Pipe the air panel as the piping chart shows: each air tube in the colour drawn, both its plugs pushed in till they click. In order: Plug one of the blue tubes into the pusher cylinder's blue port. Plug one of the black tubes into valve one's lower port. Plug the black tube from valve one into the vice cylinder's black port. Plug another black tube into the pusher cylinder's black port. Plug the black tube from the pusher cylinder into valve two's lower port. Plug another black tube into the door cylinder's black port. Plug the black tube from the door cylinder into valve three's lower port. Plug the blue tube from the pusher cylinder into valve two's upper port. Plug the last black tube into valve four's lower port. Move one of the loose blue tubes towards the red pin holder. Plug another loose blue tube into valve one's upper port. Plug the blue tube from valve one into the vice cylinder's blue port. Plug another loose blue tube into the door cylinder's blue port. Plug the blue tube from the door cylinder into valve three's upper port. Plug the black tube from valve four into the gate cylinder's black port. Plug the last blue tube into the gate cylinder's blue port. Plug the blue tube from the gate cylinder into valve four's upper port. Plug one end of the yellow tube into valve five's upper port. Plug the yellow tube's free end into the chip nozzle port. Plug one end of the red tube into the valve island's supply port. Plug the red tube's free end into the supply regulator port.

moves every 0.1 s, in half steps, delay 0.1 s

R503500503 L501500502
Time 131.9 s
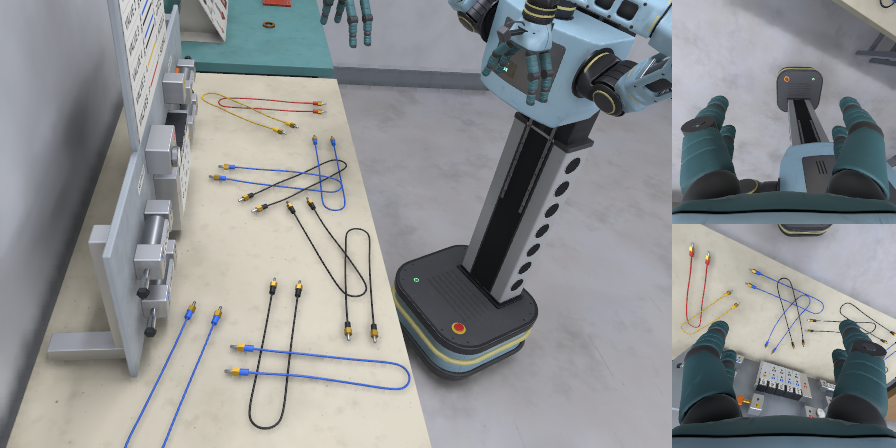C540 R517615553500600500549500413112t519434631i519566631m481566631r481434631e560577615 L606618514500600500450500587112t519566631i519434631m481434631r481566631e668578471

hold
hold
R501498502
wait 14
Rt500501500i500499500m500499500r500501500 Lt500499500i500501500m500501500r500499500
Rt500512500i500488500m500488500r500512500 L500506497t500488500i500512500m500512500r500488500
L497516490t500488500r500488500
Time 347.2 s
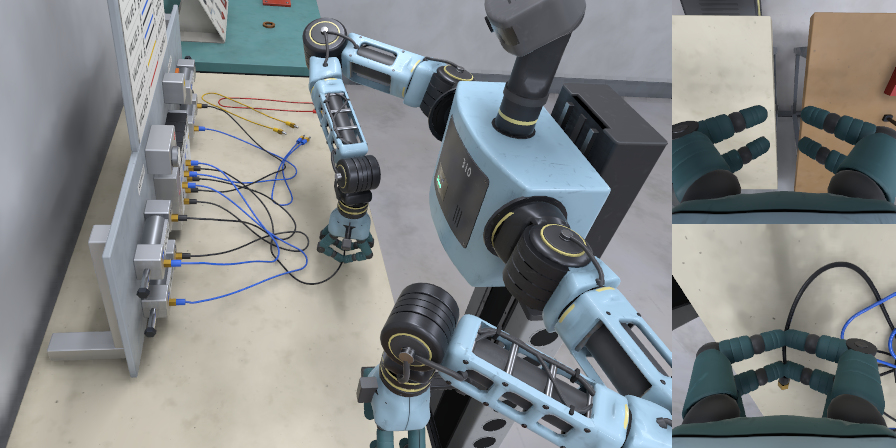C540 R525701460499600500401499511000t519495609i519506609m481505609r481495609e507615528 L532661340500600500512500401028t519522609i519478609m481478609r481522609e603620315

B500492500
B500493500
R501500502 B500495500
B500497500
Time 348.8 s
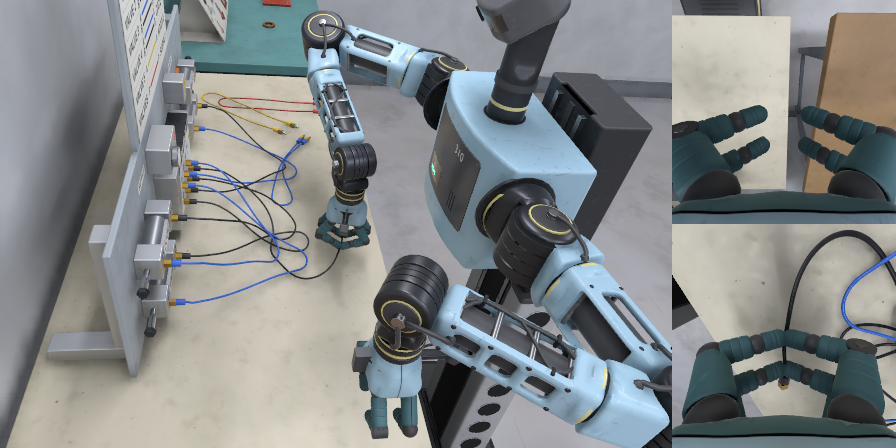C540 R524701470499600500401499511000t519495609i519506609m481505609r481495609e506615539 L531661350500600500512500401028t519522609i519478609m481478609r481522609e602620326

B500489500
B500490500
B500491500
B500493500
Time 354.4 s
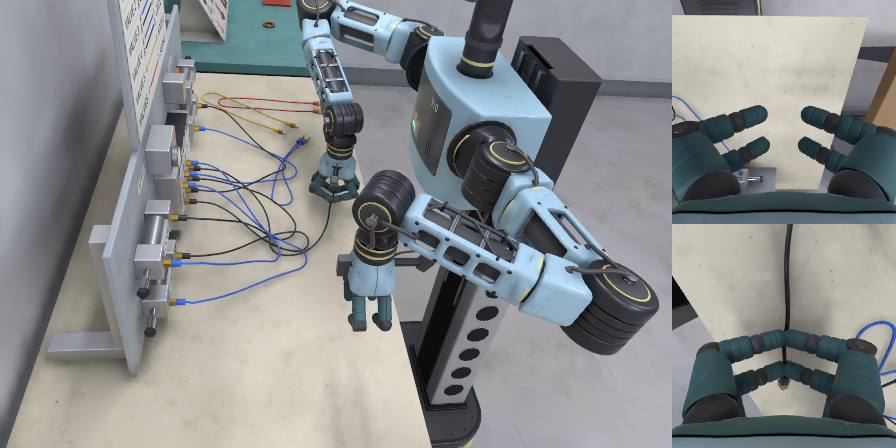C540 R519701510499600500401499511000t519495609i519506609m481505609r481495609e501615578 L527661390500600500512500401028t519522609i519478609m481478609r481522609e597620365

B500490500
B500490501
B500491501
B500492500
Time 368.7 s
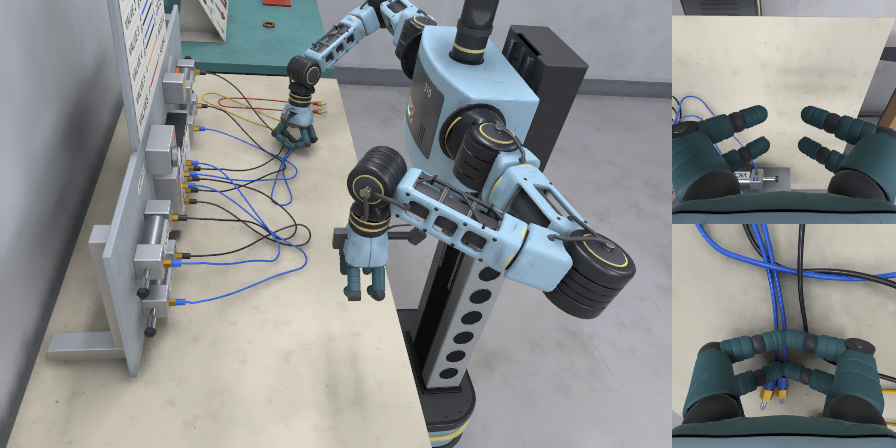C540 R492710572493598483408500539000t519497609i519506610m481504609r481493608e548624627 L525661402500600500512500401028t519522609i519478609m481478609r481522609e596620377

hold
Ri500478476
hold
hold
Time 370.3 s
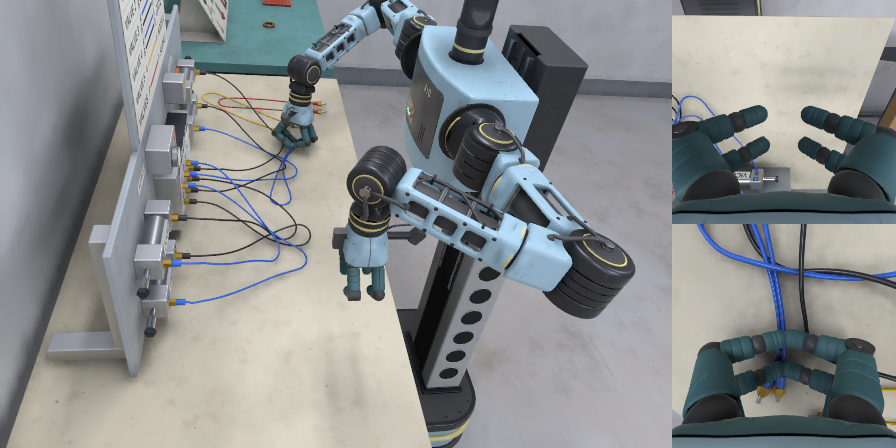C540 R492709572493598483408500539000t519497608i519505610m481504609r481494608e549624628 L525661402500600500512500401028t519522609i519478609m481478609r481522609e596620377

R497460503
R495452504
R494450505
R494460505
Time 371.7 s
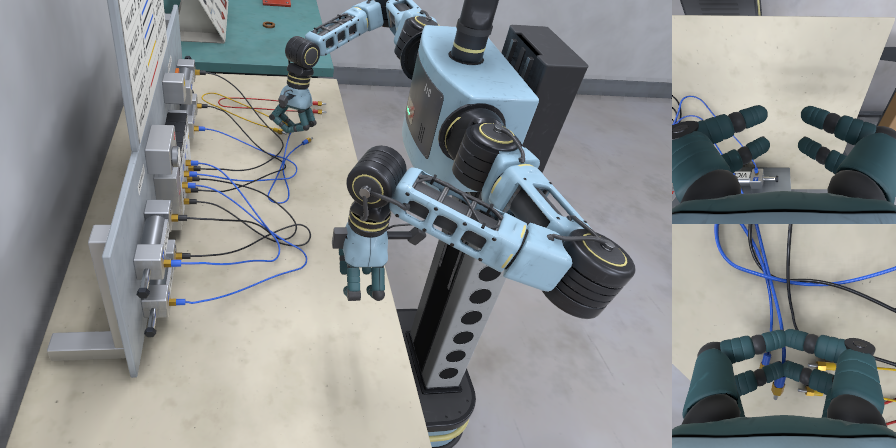C540 R490698573493598483408500539000t519497608i519505610m481504609r481494608e553624628 L525661402500600500512500401028t519522609i519478609m481478609r481522609e596620377

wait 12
R503496500
R500486500507500497500
R499472498515496493500
R490456498524482491500
R482444494527460492500
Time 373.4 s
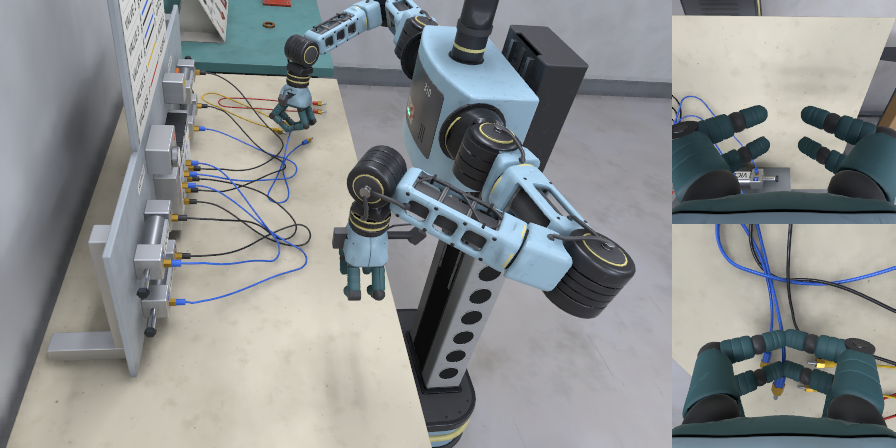C540 R490695573495599488407500538000t519497608i519505610m481504609r481494608e549623628 L525661402500600500512500401028t519522609i519478609m481478609r481522609e596620377

R469442494526434494500
R461444493520412497500
R455448492516398500500
R454450493510392502500
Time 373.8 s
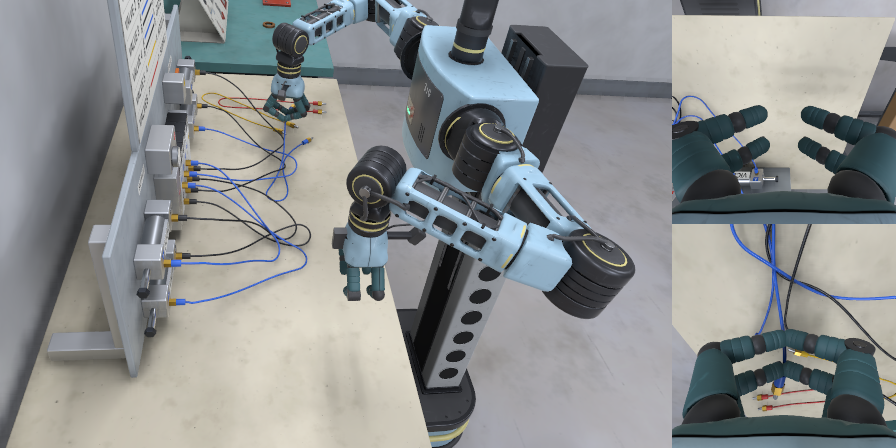C540 R485685572500600501400500498000t519497608i519505610m481504609r481494608e538619624 L525661402500600500512500401028t519522609i519478609m481478609r481522609e596620377

R455452492508392504500
R454454493505392503500
R454454493505392503500e474480487
R452456495504390505500e477480488
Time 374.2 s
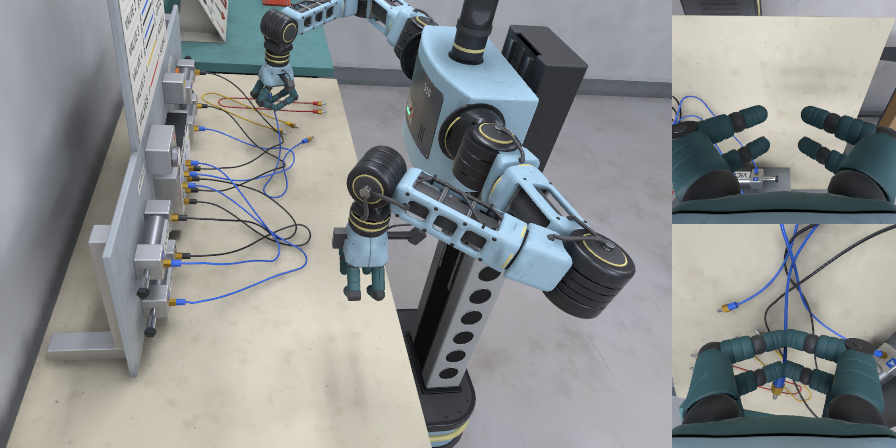C540 R476677571496600504422500438000t519497608i519505610m481504609r481494608e532617622 L525661402500600500512500401028t519522609i519478609m481478609r481522609e596620377

R451456493503390507500e480480488
R448460493503392507500
R438472493502396509500
R427488492501406507500
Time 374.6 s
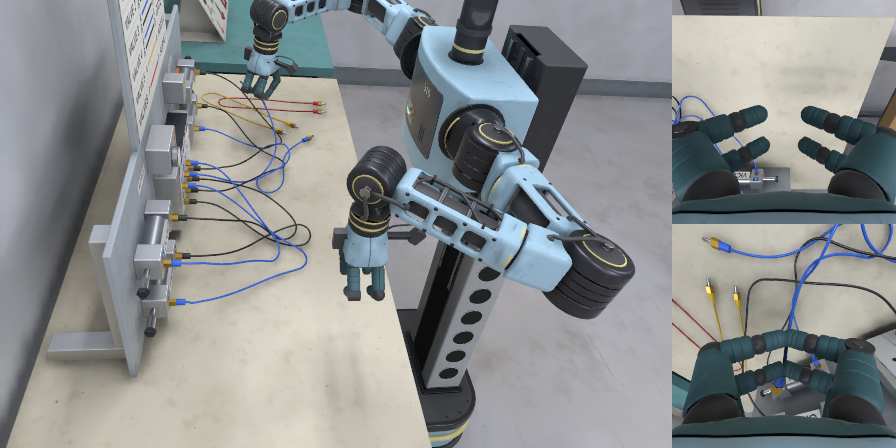C540 R467670570491600502475499403000t519497608i519505610m481504609r481494608e528614620 L525661402500600500512500401028t519522609i519478609m481478609r481522609e596621377

R418512491501434504500
R418530491
R433532493
R452522495
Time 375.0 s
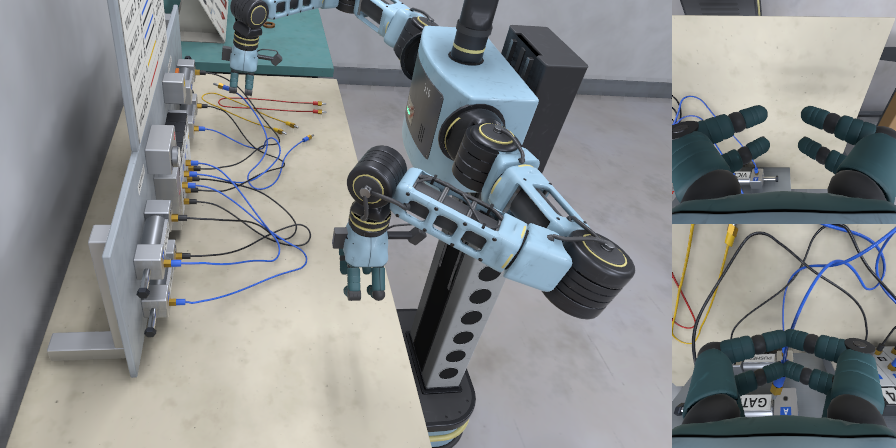C540 R453672568489599498512500401000t519497608i519505610m481504609r481494608e519613614 L525661402500600500512500401028t519522609i519478609m481478609r481522609e596621377

R475508497
hold
hold
hold
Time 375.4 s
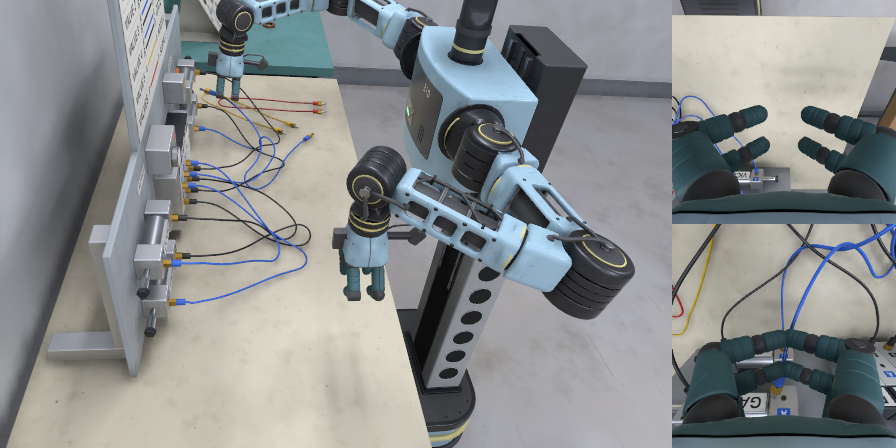C540 R448674567489599498512500401000t519497608i519505610m481504609r481494608e517614612 L525661402500600500512500401028t519522609i519478609m481478609r481522609e596621377

hold
hold
hold
hold
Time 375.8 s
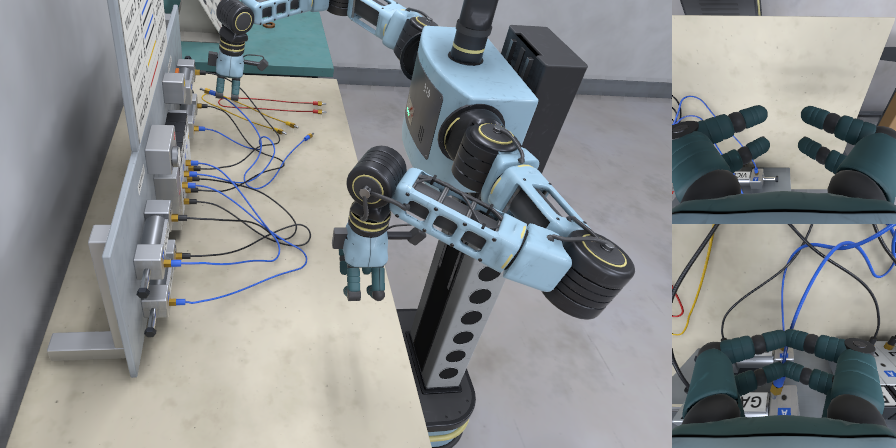C540 R448674567488599498512500401000t519497608i519505610m481504609r481494608e517614612 L525661402500600500512500401028t519522609i519478609m481478609r481522609e596621377

hold
hold
hold
hold
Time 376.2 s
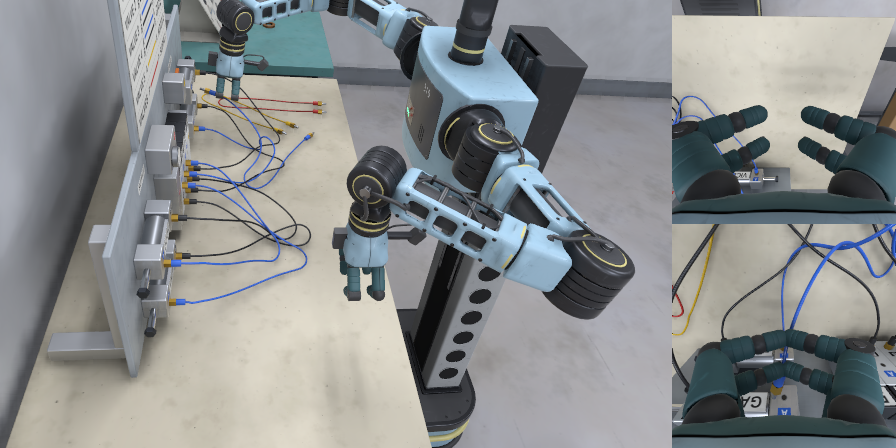C540 R448674567488599498512500401000t519497608i519505610m481504609r481494608e517614612 L525661402500600500512500401028t519522609i519478609m481478609r481522609e596621377

hold
hold
hold
hold
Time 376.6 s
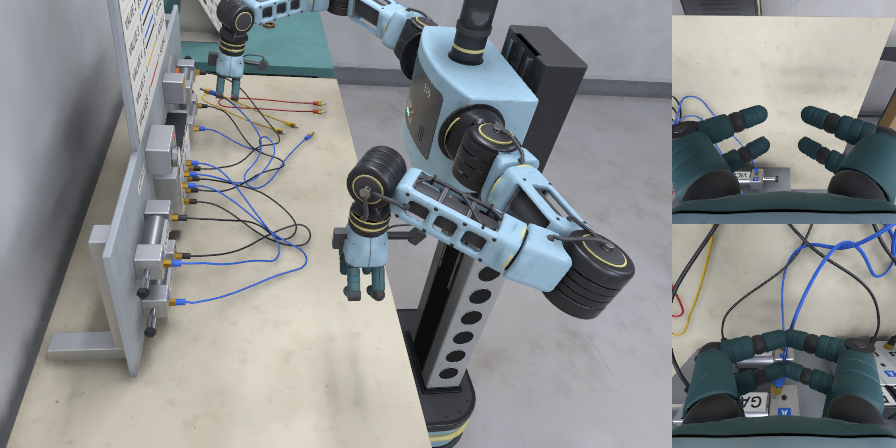C540 R448674567488599498512500401000t519497608i519505610m481504609r481494608e517614612 L525661402500600500512500401028t519522609i519478609m481478609r481522609e596621377

hold
hold
hold
hold
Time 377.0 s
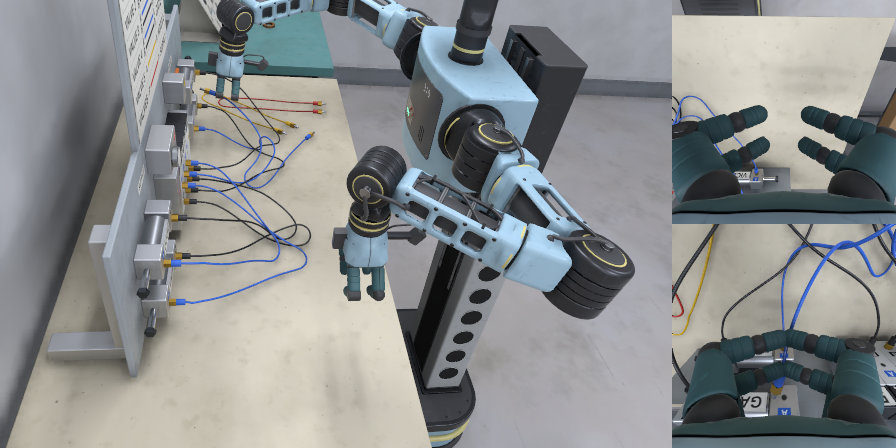C540 R448674567488599498512500401000t519497608i519505610m481504609r481494608e517614612 L525661402500600500512500401028t519522609i519478609m481478609r481522609e596621377

hold
hold
hold
hold
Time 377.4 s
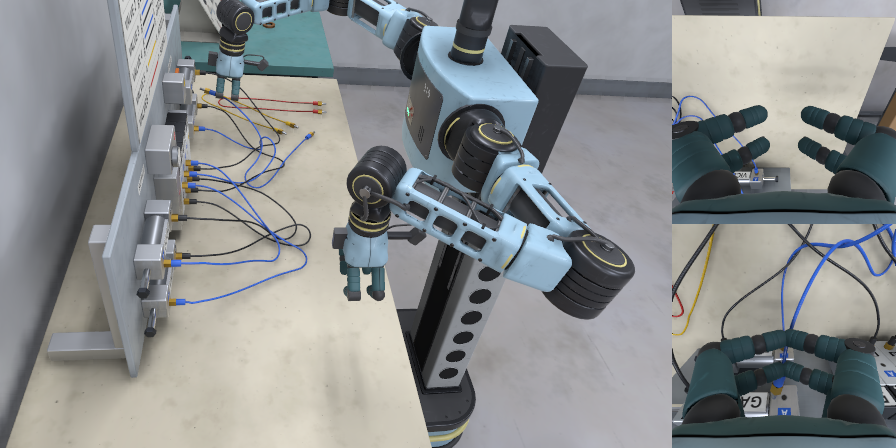C540 R448674567488599498512500401000t519497608i519505610m481504609r481494608e517614612 L525661402500600500512500401028t519522609i519478609m481478609r481522609e596621377

hold
hold
hold
R503500500500498500500
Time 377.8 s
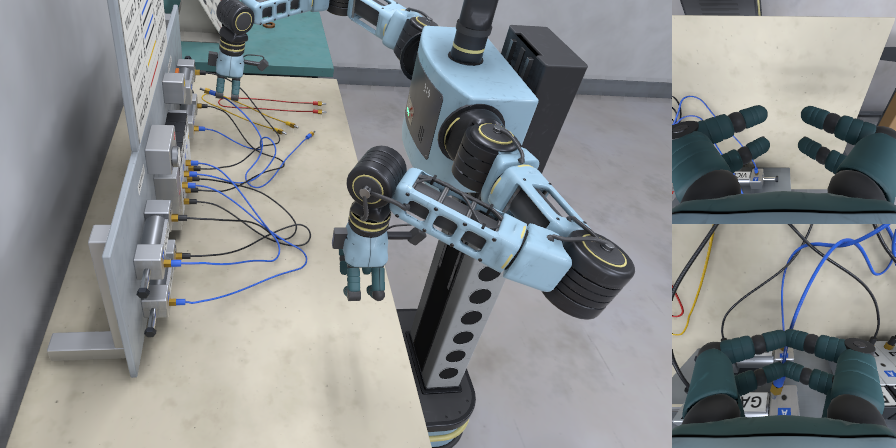C540 R448674567488599498512500401000t519497608i519505610m481504609r481494608e517614612 L525661402500600500512500401028t519522609i519478609m481478609r481522609e596621377

R500500500500494500500
R500502500500488497500
R497502500501482494500
R496504498502480493500e487492487
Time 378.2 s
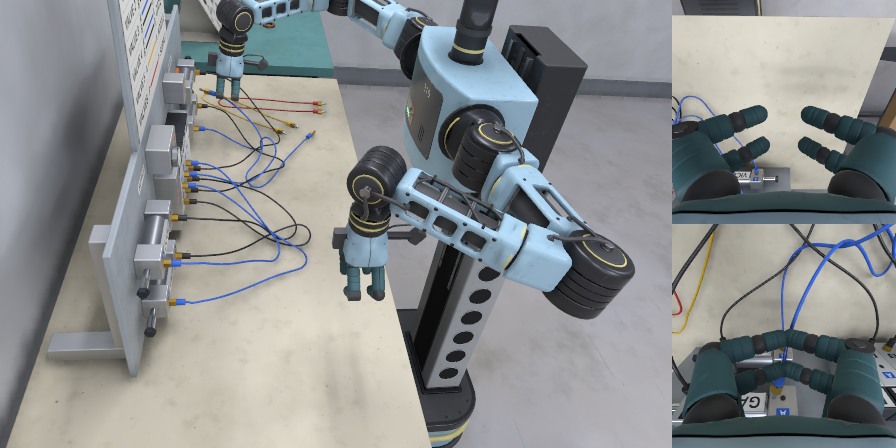C540 R448674567489599498516500401000t519497608i519505610m481504609r481494608e517614611 L525661402500600500512500401028t519522609i519478609m481478609r481522609e596621377

R494504499502478493500
R496502498501482494500
R497500500502488496500
R500500500
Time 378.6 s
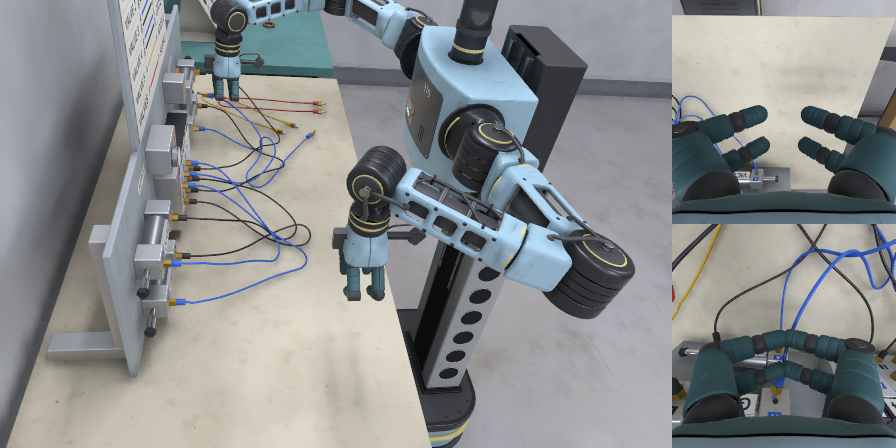C540 R447675567494600498528500404000t519497608i519505610m481504609r481494608e514613609 L525661402500600500512500401028t519522609i519478609m481478609r481522609e596620377

hold
hold
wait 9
R499500498
R496500498
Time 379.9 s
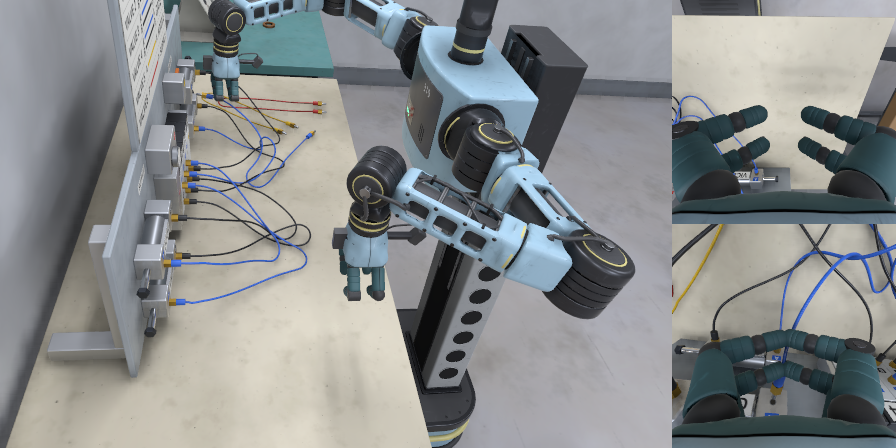C540 R447675567494600499529500404000t519497608i519505610m481504609r481494608e514613609 L525661402500600500512500401028t519522609i519478609m481478609r481522609e596620377

R496500498
R494498499
R492498499
R489498499
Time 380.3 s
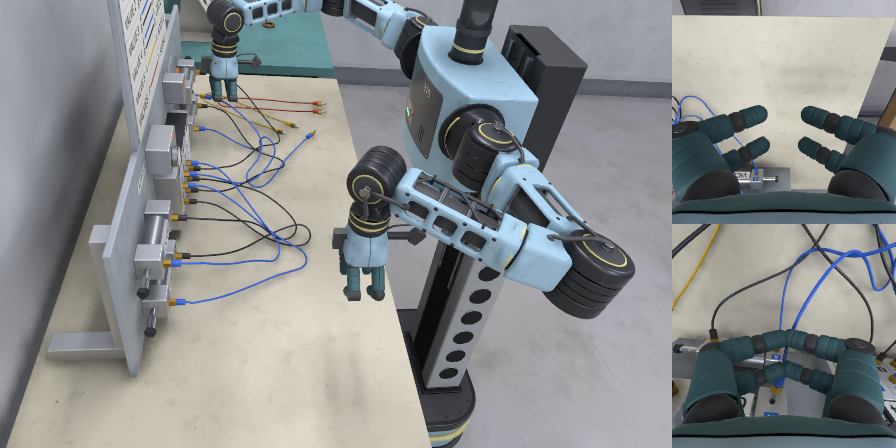C540 R445675567494600499529500404000t519497608i519505610m481504609r481494608e513613608 L525661402500600500512500401028t519522609i519478609m481478609r481522609e596620377

R488496502
R490494503
R489492506
R491492505
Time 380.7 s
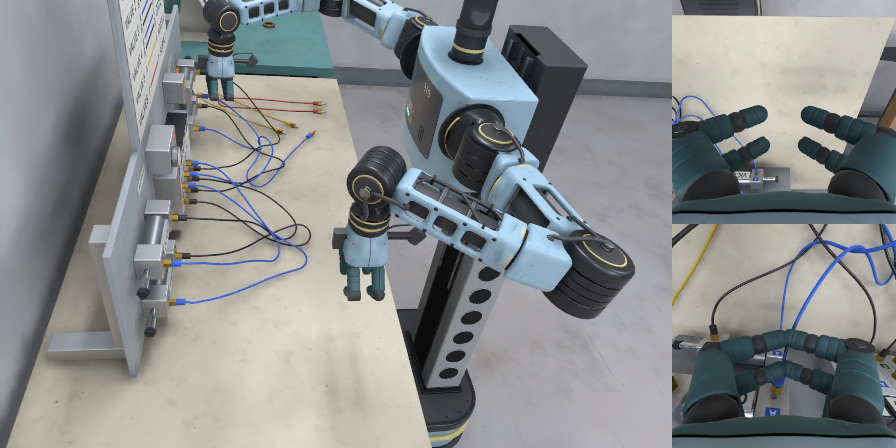C540 R443675567495600499529500404000t519497608i519505610m481504609r481494608e512613607 L525661402500600500512500401028t519522609i519478609m481478609r481522609e596620377

R493492503
hold
hold
hold
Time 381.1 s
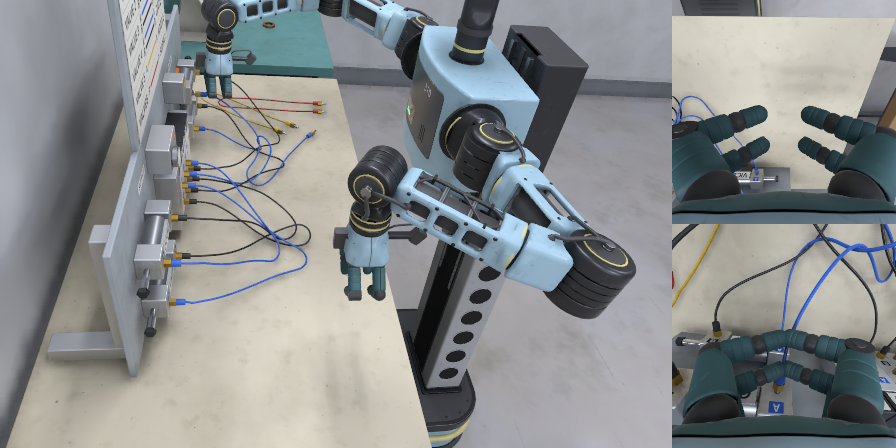C540 R442674567494600499529500404000t519497608i519505610m481504609r481494608e511613606 L525661402500600500512500401028t519522609i519478609m481478609r481522609e596620377

R498500501
hold
hold
hold
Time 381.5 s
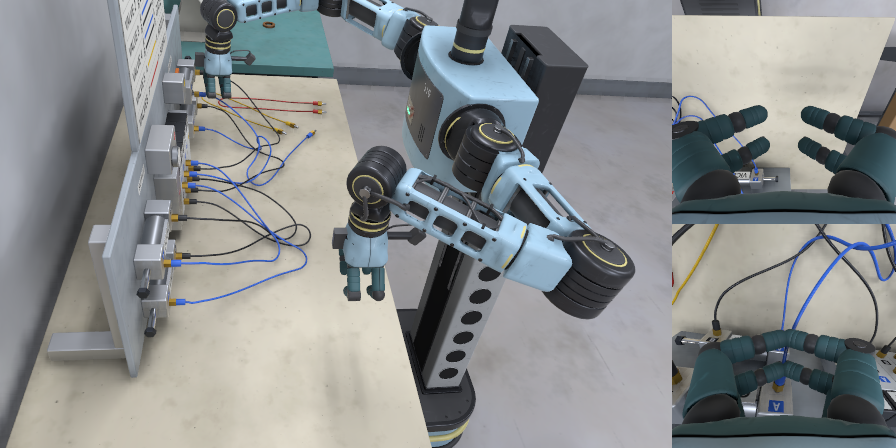C540 R442674567494600499529500404000t519497608i519505610m481504609r481494608e511613606 L525661402500600500512500401028t519522609i519478609m481478609r481522609e596620377

hold
hold
hold
hold
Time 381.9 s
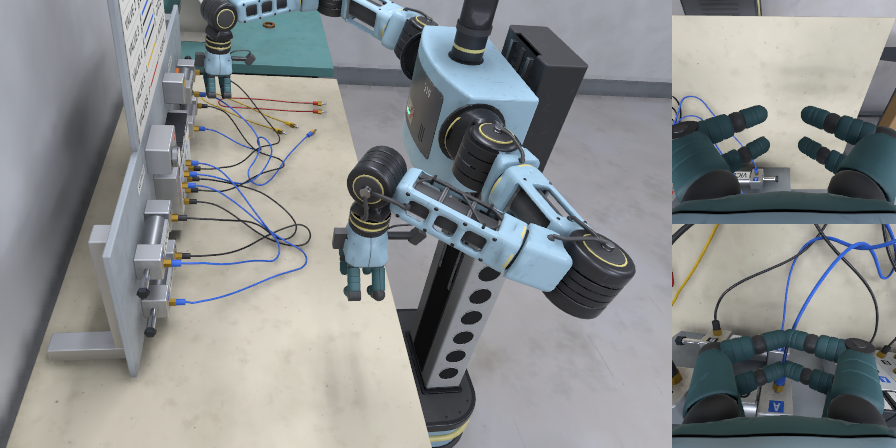C540 R442674567494600499529500404000t519497608i519505610m481504609r481494608e511613606 L525661402500600500512500401028t519522609i519478609m481478609r481522609e596620377

hold
hold
hold
hold
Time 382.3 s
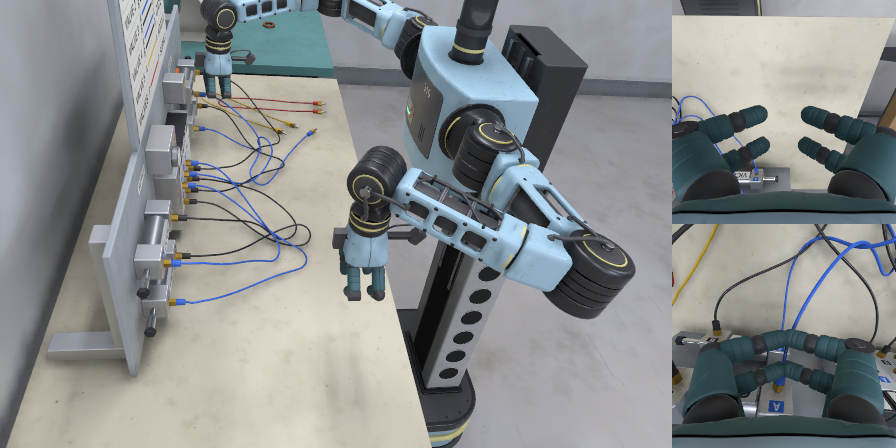C540 R442674567494600499529500404000t519497608i519505610m481504609r481494608e511613606 L525661402500600500512500401028t519522609i519478609m481478609r481522609e596620377

hold
hold
hold
hold
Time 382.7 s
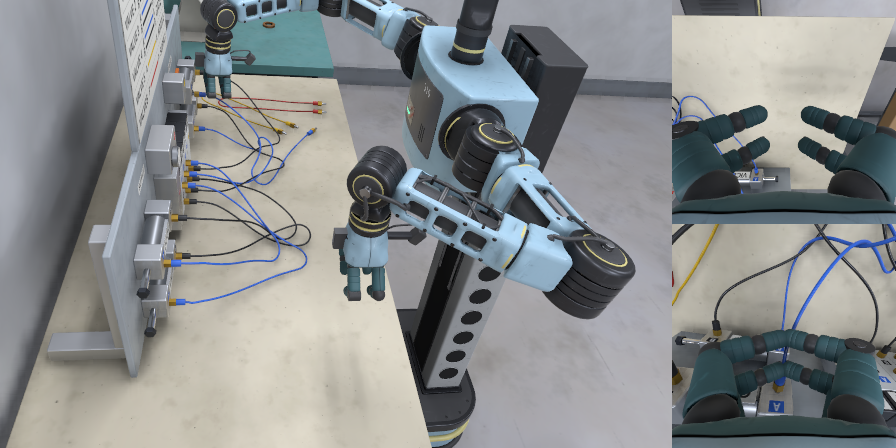C540 R442674567494600499529500404000t519497608i519505610m481504609r481494608e511613606 L525661402500600500512500401028t519522609i519478609m481478609r481522609e596620377

hold
hold
hold
R493500501
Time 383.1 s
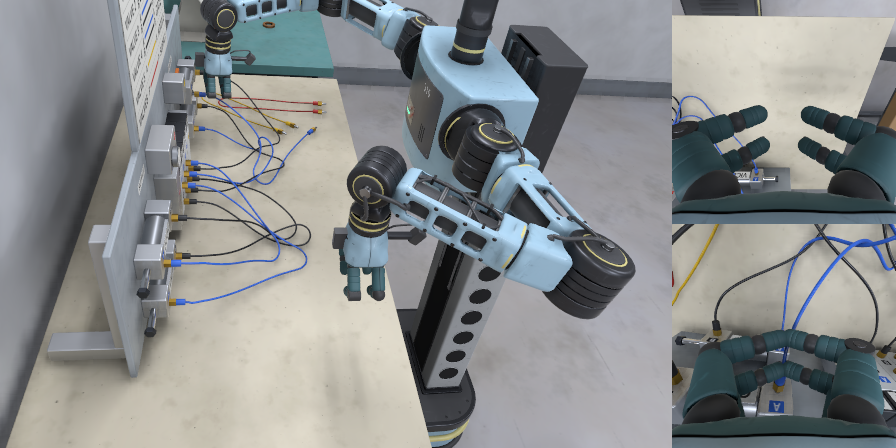C540 R442674567494600499529500404000t519497608i519505610m481504609r481494608e511613606 L525661402500600500512500401028t519522609i519478609m481478609r481522609e596620377

R486500498
R480498498
R479498496
R478498498
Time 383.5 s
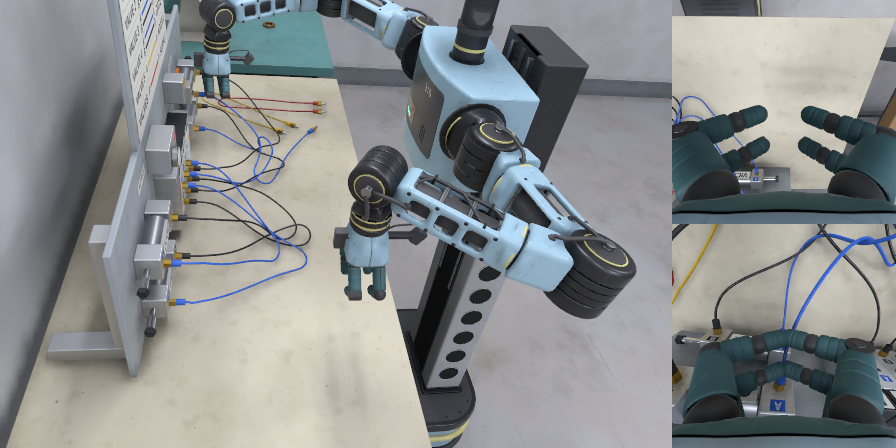C540 R441674567494600499529500404000t519497608i519505610m481504609r481494608e510613604 L526661402500600500512500401028t519522609i519478609m481478609r481522609e596620377

R480500498
R483500498
R486500498
R494500499
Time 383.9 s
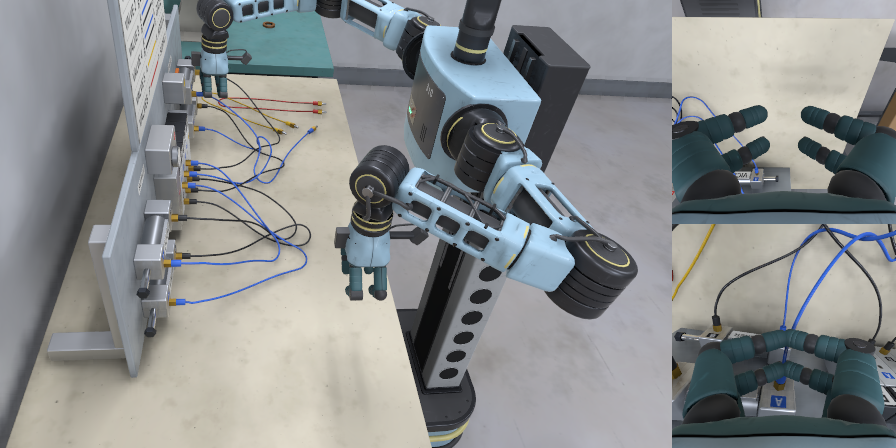C540 R440674567494600499529500404000t519497608i519505610m481504609r481494608e509613604 L526661402500600500512500401028t519522609i519478609m481478609r481522609e596620377

R503500500
R511500501499500498500
R517500502
R516500500
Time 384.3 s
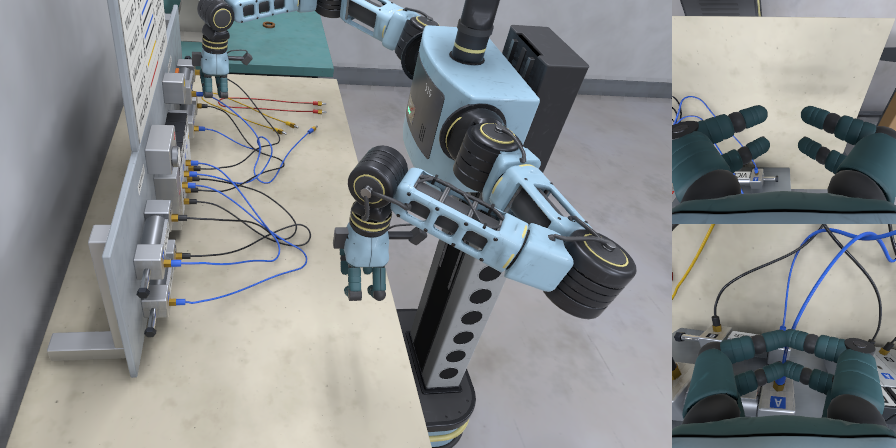C540 R440674567494600498529500404000t519497608i519505610m481504609r481494608e510613605 L525661402500600500512500401028t519522609i519478609m481478609r481522609e596620377

hold
hold
hold
hold
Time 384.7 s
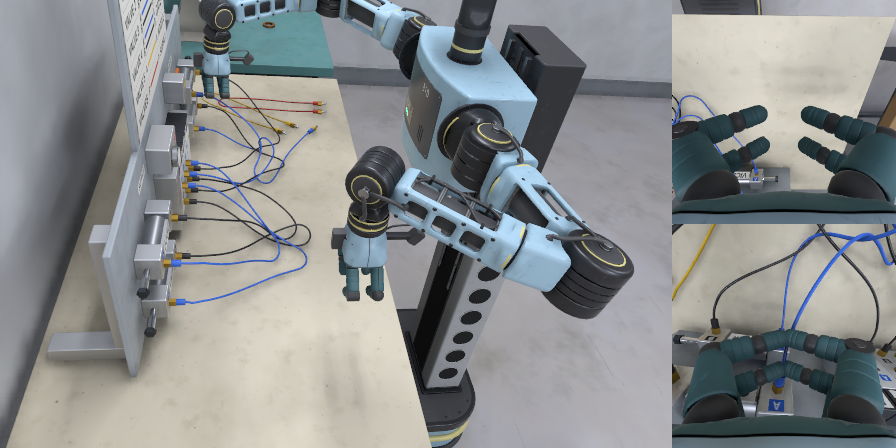C540 R441674567494600498529500404000t519497608i519505610m481504609r481494608e511613606 L525661402500600500512500401028t519522609i519478609m481478609r481522609e596620377

hold
hold
hold
hold
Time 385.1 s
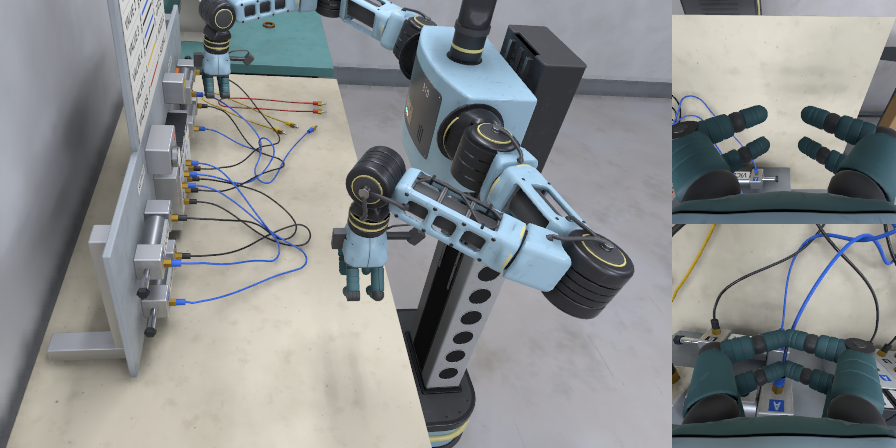C540 R441674567495600498529500404000t519497608i519505610m481504609r481494608e511613606 L525661402500600500512500401028t519522609i519478609m481478609r481522609e596620377

hold
hold
hold
hold
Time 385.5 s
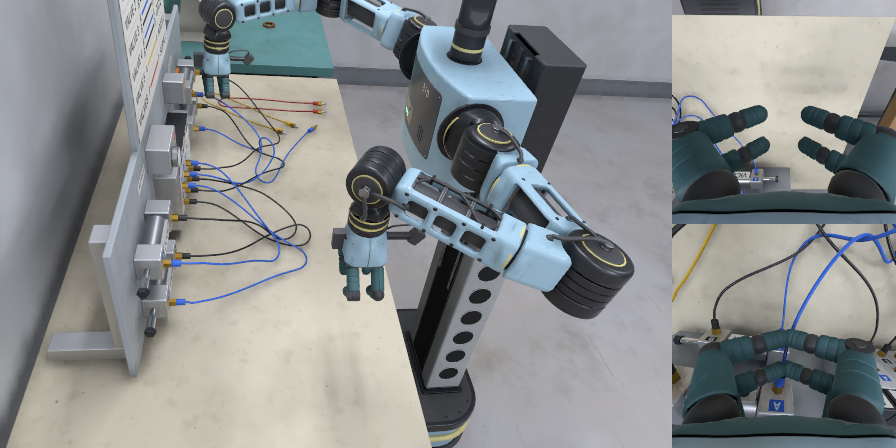C540 R441674567495600498529500404000t519497608i519505610m481504609r481494608e511613606 L525661402500600500512500401028t519522609i519478609m481478609r481522609e596620377

hold
hold
hold
hold
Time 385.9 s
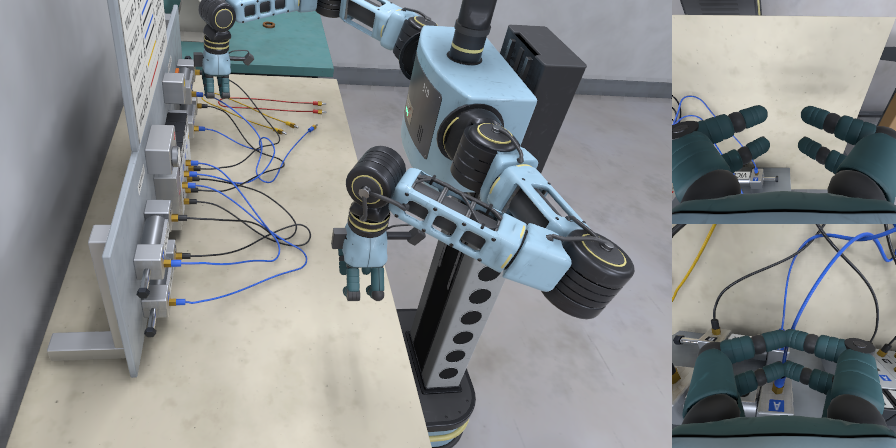C540 R441674567495600498529500404000t519497608i519505610m481504609r481494608e511613606 L525661402500600500512500401028t519522609i519478609m481478609r481522609e596620377

hold
hold
hold
hold
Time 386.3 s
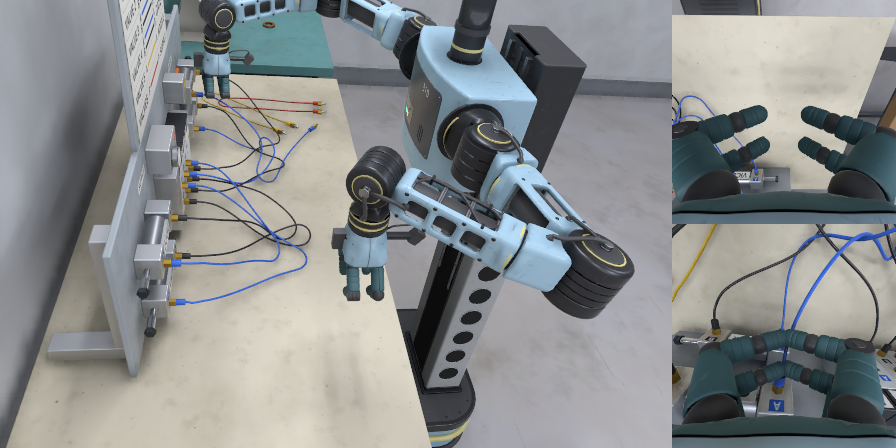C540 R441674567495600498529500404000t519497608i519505610m481504609r481494608e511613606 L525661402500600500512500401028t519522609i519478609m481478609r481522609e596620377

hold
hold
hold
hold
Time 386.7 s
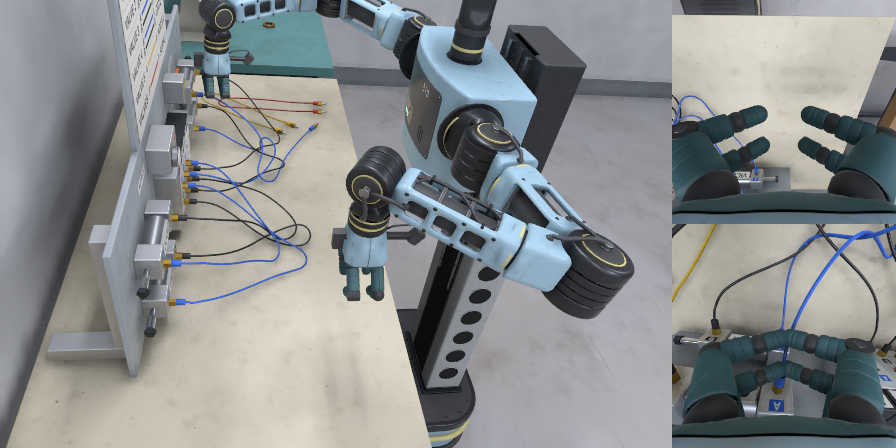C540 R441674567495600498529500404000t519497608i519505610m481504609r481494608e511613606 L525661402500600500512500401028t519522609i519478609m481478609r481522609e596620377

R506500501r500520479
R502498499t500509490i500484482m500485483r500515485
R504490499t500494498i500500494m500501495r500499496
R511478501t500484501i500517500m500518500r500484501
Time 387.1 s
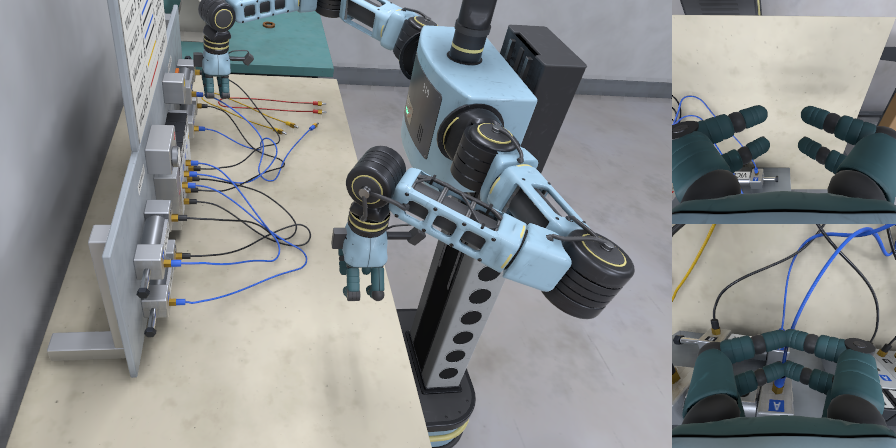C540 R441674567495600498529500404000t519496608i519505609m481505609r481494608e511613606 L525661402500600500512500401028t519522609i519478609m481478609r481522609e596620377

R532460508t500482503i500521502m500521501r500480502
R551450516502500499500t500484503
R584452528502500496500e553488547
R608460539502504493500r500497500e573496559
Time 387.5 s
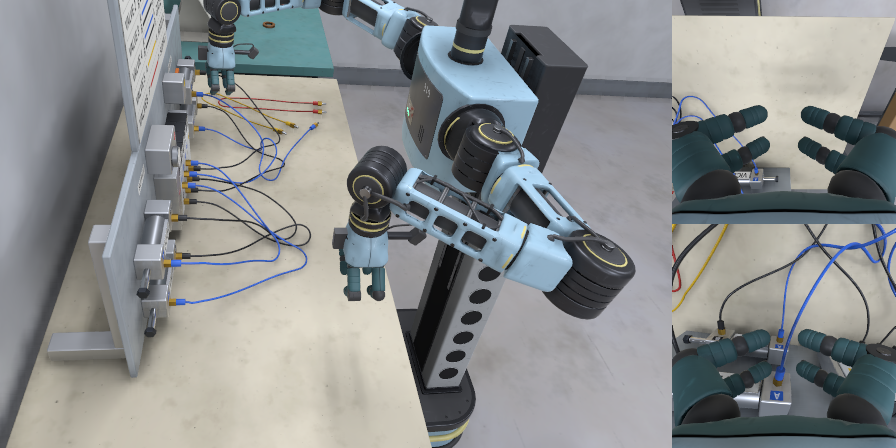C540 R445668568494600498529500404028t519478610i519522610m481522610r481477610e514612609 L525661402500600500512500401028t519522609i519478609m481478609r481522609e596620377

R625476544501522492500i500501500r500499500e588508565
R626490545500546490500e592520560
R609504540500572490500
R592512534499590493500
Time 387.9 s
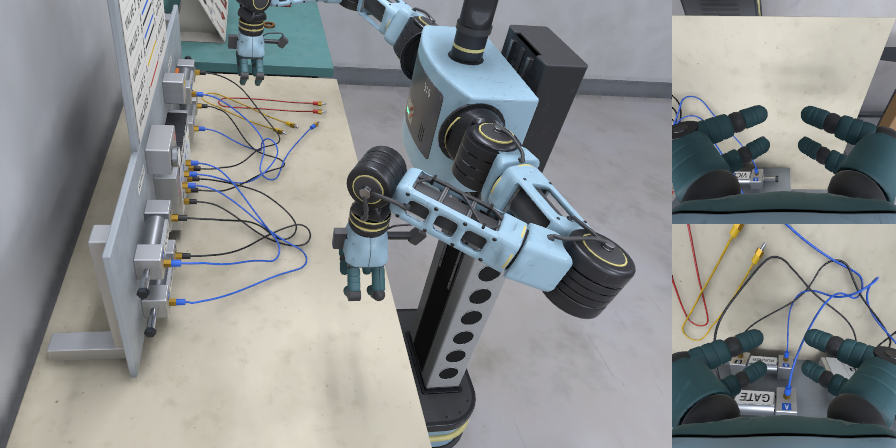C540 R464663575497600499518500402035t519474610i519526610m481526610r481475610e528613620 L525661402500600500512500401028t519522609i519478609m481478609r481522609e596620377

R572518529501600494500
R561522525499606496500
R554524523500608497500
R552526520499608498500
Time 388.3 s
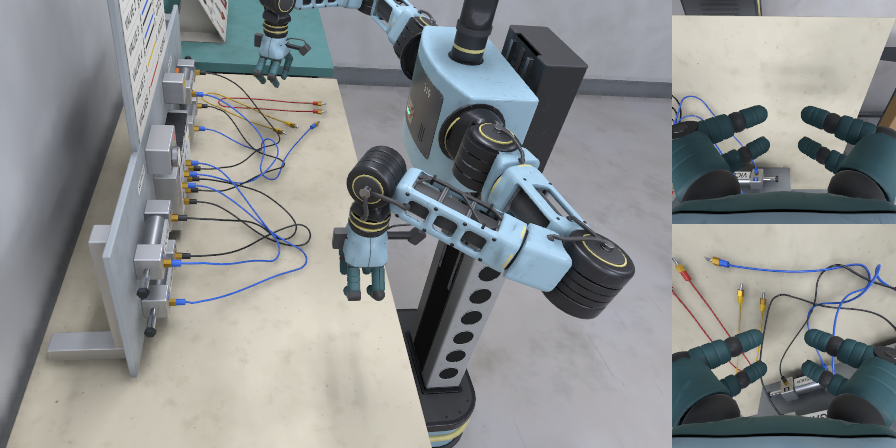C540 R479667581499600500455500411035t519474610i519526610m481526610r481475610e542619626 L525661402500600500512500401028t519522609i519478609m481478609r481522609e596621377

R550526521499608498500
R549524520499608498500
R549524520500608497500
R549526520500608497500
